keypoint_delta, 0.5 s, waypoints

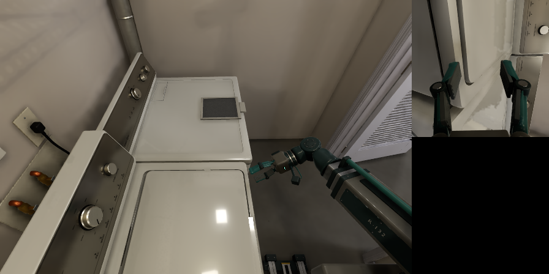R 178 685 424, -88 43 -21, -44 -90 0, 55. Base. Camera 1669, -2 74 68, 100 2 0

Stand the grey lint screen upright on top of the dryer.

R531503558492491509500497512 B500500500
